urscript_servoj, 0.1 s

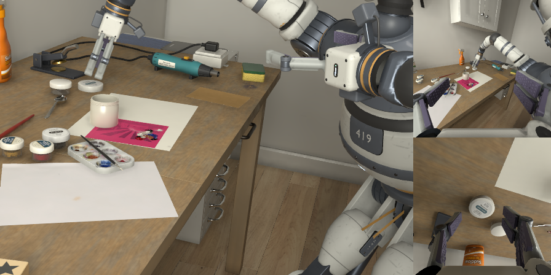R joints 155 25 -58 71 52 -55 -58, 414 -631 58, 28 -12 -95, 39 92 0, 82. L joints 147 75 72 127 0 -39 109, 337 75 282, 2 -100 -7, -99 -3 10, 120. Torso joints 349. Camera 919 773 478, -48 -79 -37, -87 49 10
servoj([2.7079, 0.4399, -1.0208, 1.2440, 0.9070, -0.9558, -1.0135]) # right
rq_move(81) # right
servoj([2.5676, 1.3142, 1.2645, 2.2108, 0.0062, -0.6827, 1.9077]) # left
rq_move(0) # left
set_torso([0.349])

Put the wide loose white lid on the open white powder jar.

servoj([2.7037, 0.4414, -1.0155, 1.2465, 0.9130, -0.9410, -1.0174]) # right
servoj([2.5673, 1.3139, 1.2645, 2.2103, 0.0067, -0.6835, 1.9069]) # left
